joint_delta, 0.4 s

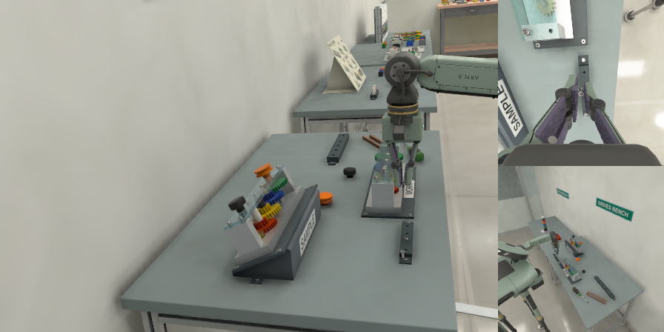R joints -85 112 77 102 66 97 -90, 631 231 130, 0 0 -100, -93 36 0, 8. Torso joints 604. Base. Camera 915 1337 568, 5 -95 -32, -99 -2 -11

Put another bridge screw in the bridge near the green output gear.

R549510438573461519352492
